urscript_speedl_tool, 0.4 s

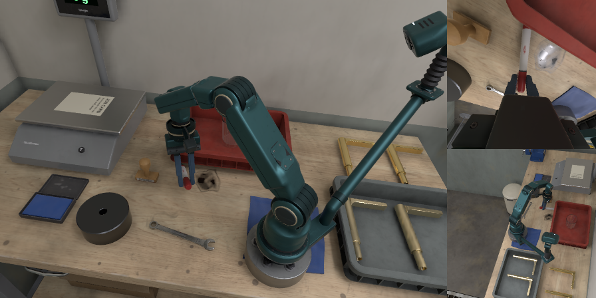R -67 586 508, 6 98 -20, 97 -1 26, 19. Camera 641, 4 68 74, 100 -5 0

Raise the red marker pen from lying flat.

speedl(in_tool([-0.017, -0.022, -0.037, 0.00, -0.46, -0.02]), a=5)
rq_move(255)
